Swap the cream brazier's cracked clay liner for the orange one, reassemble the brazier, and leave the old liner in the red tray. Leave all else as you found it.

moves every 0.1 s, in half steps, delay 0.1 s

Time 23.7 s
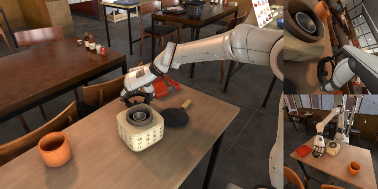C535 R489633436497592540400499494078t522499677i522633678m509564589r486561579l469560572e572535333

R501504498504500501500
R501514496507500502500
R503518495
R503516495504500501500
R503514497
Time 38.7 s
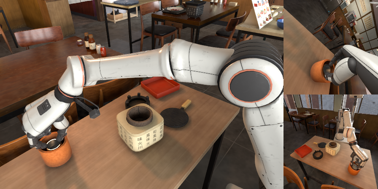C535 R417624367480595526419499442017t522539676i522593678m509562600r486557593l469557581e546542331

Rm500500503l500500502
R502494499m500500503l500500502
R502488499i500502500m500500503l501500502
R502488499m500500503
Rl501499501
Rl500499501
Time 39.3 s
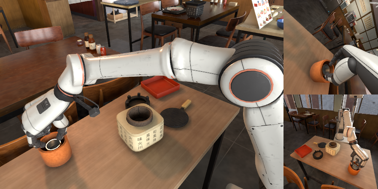C535 R417623367480595525419499442018t521539676i522595678m509561605r486557594l470556584e547542331

Ri500499500
hold
R504486501
R507466502
R525448507500504500500t500493500i500507500l501500500
R553442516502508499500t500487500i500512500
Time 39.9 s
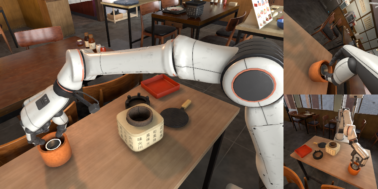C535 R419617367481595526418499443020t521538676i522596678m509561605r486557594l469555584e549541330

R580450522502510501500t500483500i500517500
R598466527502512501500t500482500i499517500
R605482529502514499500t500482500i499517500
R605490531504514499500t500482500i500517500
R605492531504514499500t500483500i500517500
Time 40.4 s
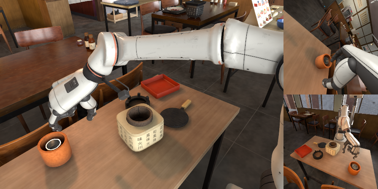C535 R445609375482593531412498452062t521509676i521624678m509561605r486557594l470555584e570534321

R607490531503514497500t500487500i500513500
R607490531503514497500
R605492531503516497500i500502500
R608492533503516497500
R605490529503514497500
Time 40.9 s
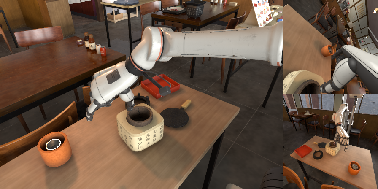C535 R473606383485592535406499465082t521496676i521637678m509561605r486557594l470555584e589533308

R596492528503514497500
R576494523501510498500
R555496517501508498500
R534498511
R516500506
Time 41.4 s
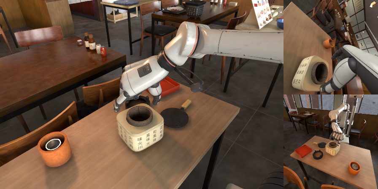C535 R492604388488592538404499473082t521496676i521637678m509561605r486557594l470555584e596535298

R507502504501502496500
hold
hold
R502498499500500500500
hold
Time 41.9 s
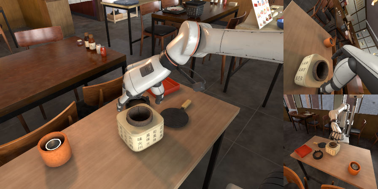C535 R493604389489592539404500473082t521496676i521637678m509561605r486557594l470555584e596535298

R500500500
R500508500
R500522500
R500532500
R501534502
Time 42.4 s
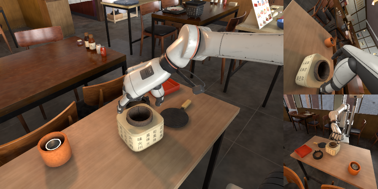C535 R493609389489592539404500473082t521496676i521637678m509561605r486557594l470555584e595535298

R501534502t500506500i500494500
R500532500t500512500i500489500
R502524499t500512500i500488500
Rt500512500i500488500
Rt500503500i500497500
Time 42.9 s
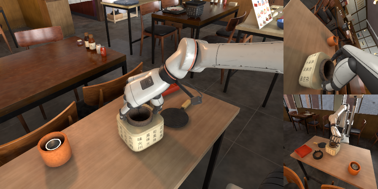C535 R493616389489592539404500473063t521509676i521624678m509561605r486557594l470555584e595534299

Rt501509500i501491500m500500497r500500497l500500498
Rt501519500i502481500m500499495r500500496l501500496
Rt501525499i502475499r500500496l501501496
Rm500500495r500500496l501501496
R500500500t501527498i501473498m500500495r500500496l501501497
Rm500500496r500501496l501501497
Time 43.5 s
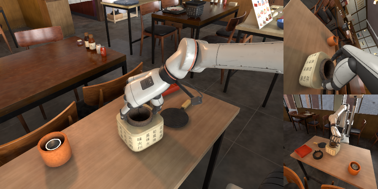C535 R493616389489592539404500473060t521511677i522623678m509561598r486557589l470557579e595534299

R498502501m500500496r500501496l500501497
Rm500500496r500501496l500501497
hold
Rm500501497r500501496l500501497
hold
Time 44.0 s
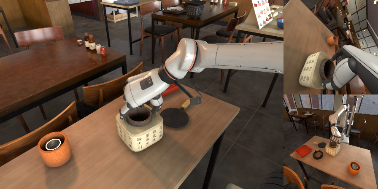C535 R493616389490592539404500473060t521511677i521623678m509561592r486558582l470558574e595534299

hold
Rm500502498r499502499l500501499
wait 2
Rr500502499
hold
R502500499
R502488499
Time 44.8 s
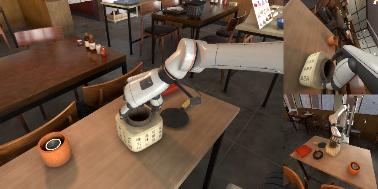C535 R493616389490592539404500473061t521511677i521623678m509564589r486561579l469560572e595534299

R502470499
R502444501
R502420499
R502416499
R502418506
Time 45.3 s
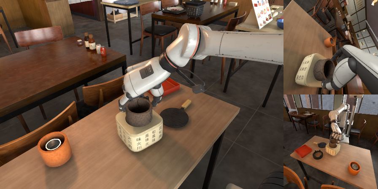C535 R493601389489592539404500473061t522511677i521622678m509564589r486561579l469560572e596535298

R511438536500506500500
R522460575500512500500
R528482600500516500500
R530492606500516500500
R530496606500516500500
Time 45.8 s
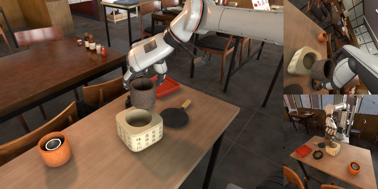C535 R498592408493592539401500483061t522511677i521622678m509564589r486561579l469560572e588533305

R529496604502516499500
R529496604504518499500
R531496603504518499500
R531496603502516499500t499526498
R528496602502516499500
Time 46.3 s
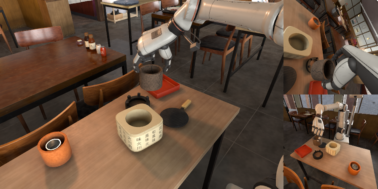C535 R507592437500592538400500498061t522511677i521622678m509564589r486561579l469560572e580533322

R529496604504516501500
R529498604504516501500
R530510600504516501500
R527526596504516499500
R522550581504514499500
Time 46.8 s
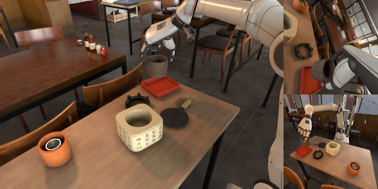C535 R515596465506592538401500513061t522511677i521622678m509564589r486561579l469560572e575538342

R516570562504510501500
R508572535504506501500
R504560513
R500538500
R499520496
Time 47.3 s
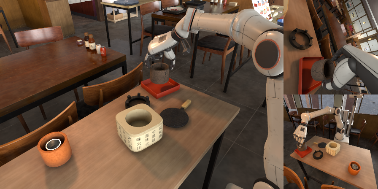C535 R518614475508592538402500519061t522511677i521622678m509564589r486561579l469560572e574541350

R499508496
Rt499527498i503473498
R501496496
hold
hold
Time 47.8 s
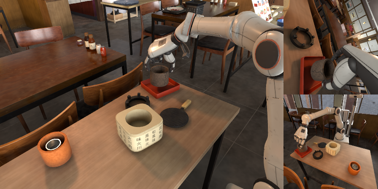C535 R518616475508592539402500519061t521511677i523622678m509564589r486561579l469560572e574541350

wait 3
R501492496
hold
R501492496
hold
hold
R501506496
R501520498
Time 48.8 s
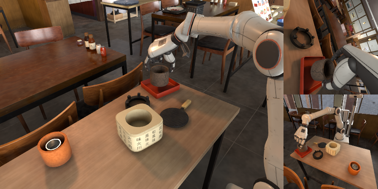C535 R518615475508592539402500519061t521511677i523622678m509564589r486561579l469560572e574541349

R501528498
R501528498t501526498i501473498
R501522498
R501514496
R501502496
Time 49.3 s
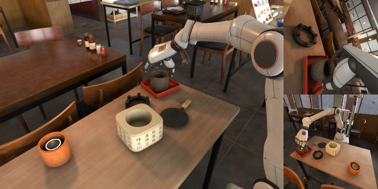C535 R518624475508592539402500519061t521511677i523622678m509564589r486561579l469560572e573541351

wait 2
R501498498t501520499i501480499
Rt500507500i500493500
R501496498t500499500i500501500
Rt500499500i500501500
Rt500498500i500501500
Rt500498500i500502500
Rt500494500i500505500m500499503r500499502l500499502
Rt500490500i500510500m500499508
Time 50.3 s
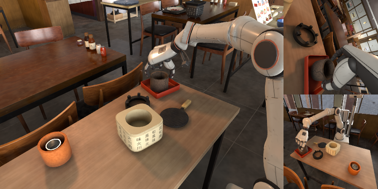C535 R518624475508592539402500519070t522505677i522629678m509563591r486561581l469559573e573541350

Ri499508500m500497510r500497508l501497507
Ri499504500m500499510r500498505l502496506
Rm500500508r500498509l501498507
Rr500499507l501499505
Rl500501504
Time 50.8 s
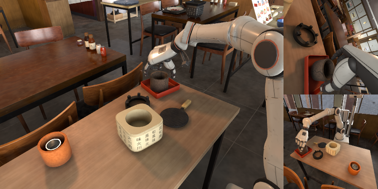C535 R518624475508592539402500519079t522498677i521635678m509562604r486557591l470555582e573541350

Rm500500501l500500503
Rr500500501
R501494498
R499478496
R493460490500498500500t500498500i500502500
R474452468500494500500
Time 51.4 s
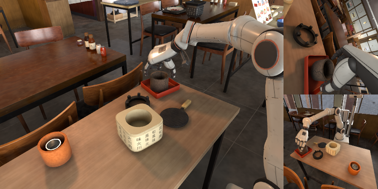C535 R518621474507592539402500518079t522498677i521635678m509562605r486557594l469555585e573541349

R454456445500490500500t500499500i500501500
R439470428502486499500
R432486420502484499500
R430496419501484502500
R430498419501482502500
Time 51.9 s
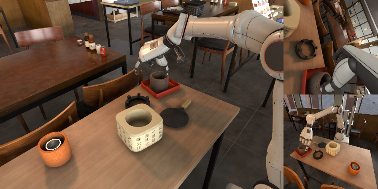C535 R503613458503591541400500507082t521496677i521637678m509562605r486557594l469555585e573537338

R430500421500482500500
R430500421498482501500
R430498421499482502500
R430498419501482502500
R432498420501484502500
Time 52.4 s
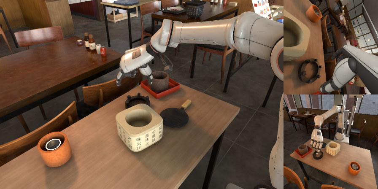C535 R483613436496591542400500490082t521496677i521637678m509562605r486557594l469555585e572535330

R432500420499484502500
R430498421499482502500
R430500421501482502500
R433498422501482502500
R430498421501482502500
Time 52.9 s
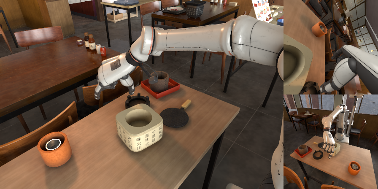C535 R463614415489590542403500475082t521496677i521637678m509562605r486557594l469555585e570534326

R430498421499482502500
R430498421499482502500
R431498423501482502500
R431498423501482502500
R433498422499484502500
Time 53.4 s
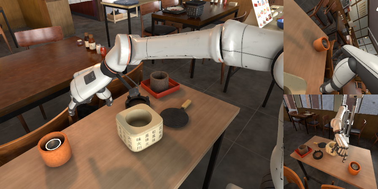C535 R443613393482590541409501459082t521496677i521637678m509562605r486557594l469555585e565535326

R433498422499484502500
R433498424501482502500
R434498426501482502500
R446498439499486502500
R459498454499490502500
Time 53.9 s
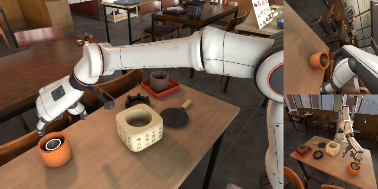C535 R424614372476589538416501445082t521496677i521637678m509562605r486557594l469555585e556538326

R477496473499494504500
R487496485499496502500
R496496495
R499498498
hold
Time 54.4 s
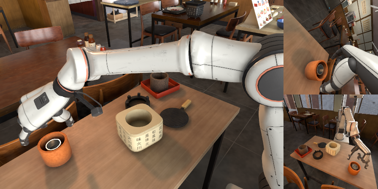C535 R418613366474589537419500442082t521496677i521637678m509562605r486557594l469555585e554538326

R502498501501500502500
hold
hold
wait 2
R504498501
R505498503
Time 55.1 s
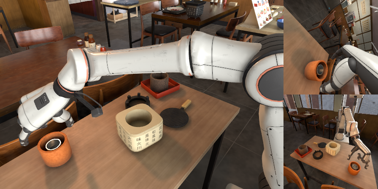C535 R418613366473589537419500442082t521496677i521637678m509562605r486557594l469555585e554538326

hold
hold
hold
R502512499
R502528499
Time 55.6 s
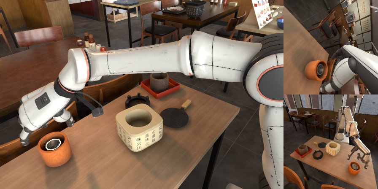C535 R418614366473589537419500442082t521496677i521637678m509562605r486557594l469555585e554538326

R502538499
R502536501t500502500i500498500
R502532501t500508500i500492500
R502528501t500511500i500489500
R502516501t500511500i500489500
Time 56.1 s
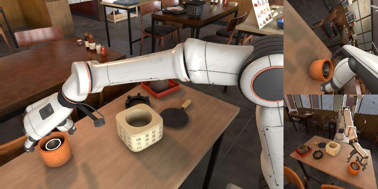C535 R418624367474589537419500442070t522504677i521629678m509562605r486557594l469555585e552539327

Rt500511500i500489500
R504496499t500501500i500498500
Rt500507500i501491500m500500498r500500498l501500498
Rt500517500i501481500m500499495r500500496l501501496
Rt501524499i502475499r500500496
R502494501m500500495r500500496l501501496
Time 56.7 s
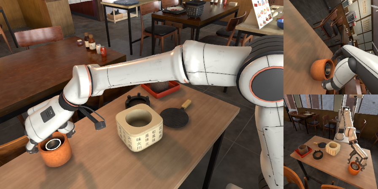C535 R418625367473589537419500442060t521511677i521622678m509561601r486557591l470556582e552539327

R502478501t502526498i502474498m500500495r500500496l501501497
R504456501r500500496l501501497
R511422501m500500496r499501496l500501497
R522400504500502500500m500500496r499501496l500500497
R545400512500506500500m500500496r500501496l500501497
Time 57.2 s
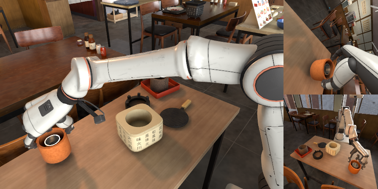C535 R420615367474589537418500442059t523511677i522622678m509561595r486558585l470558577e556538325

R566416520500510500500m500501497r500501496l500501497
R585440525500512500500
R596460528499512498500t499526498m500502498r499502498l500501498
R603476530499514498500
R603484532499514498500
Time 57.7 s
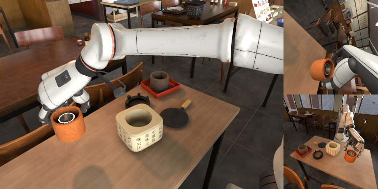C535 R440598373477589539413499450060t523511677i522622678m509563590r486560580l469559573e575533318

R603488530501514498500
R605488531501516498500
R607488531501516498500
R607488531499514496500
R605488529499514496500
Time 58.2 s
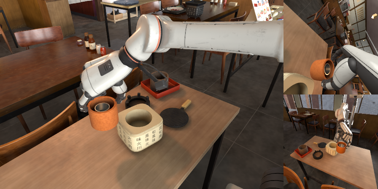C535 R469595381481589542407499462060t523511677i522622678m509563590r486560580l469560572e592533306

R598490529501514496500
R583494525501512496500
R564498518499510496500
R539504511
R519506507501504498500
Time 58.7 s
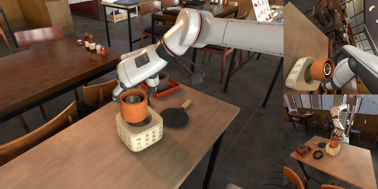C535 R492595388486589543404499472060t522511677i522622678m509563590r486560580l469560572e598535296

R505504503
R502500499
hold
hold
hold
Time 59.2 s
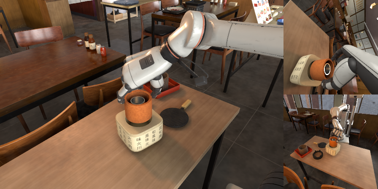C535 R492596388488589544404500473060t522511677i522622678m509563590r486560580l469560572e598536295

hold
hold
R500498500
hold
hold
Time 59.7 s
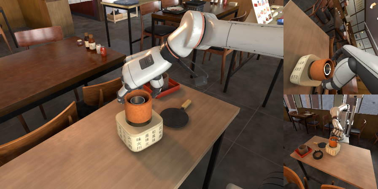C535 R492596388488589544404500473060t522511677i522622678m509563590r486560580l469560572e598535296

R501494498
hold
R502496499
R501504502
R501512502
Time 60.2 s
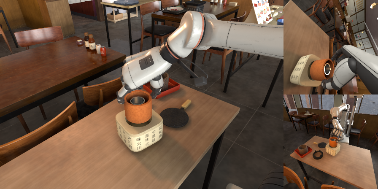C535 R492598388488589544404500473060t522511677i522622678m509563590r486560580l469560572e598535296

R501516502
R501516502
R500516500
R501522498
R502532499
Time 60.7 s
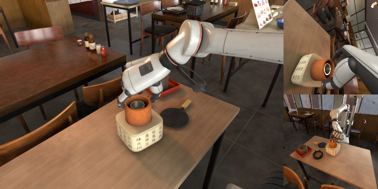C535 R492603389488589544404500473060t522511677i522622678m509563590r486560580l469560572e598535296

R502540499
R502542499
R502536499
R502526499
R501516498
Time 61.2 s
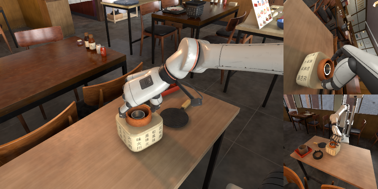C535 R492614389488589544404500473060t522511677i522622678m509563590r486560580l469560572e597535297

hold
hold
R500502500t500523499i500480499m500501499r500501499
Rt501520499i500483500m500501500
Rt500505502i500495502m500499504r500500502l500500501
Rt500487501i500514501m500497510r500500505l501499502
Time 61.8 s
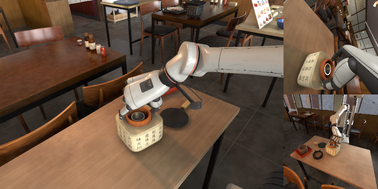C535 R492615389488589544404500473061t522510677i521623679m509564590r486560580l469560572e597535297

Rt500477499i500520499m500500510r500498510l502497507
Ri500518498m500500509r500498507l501497509
Rt500486497i500513497m500500507r500499504l500499505
Rr500500503l500499502
Rr500500503l500500503
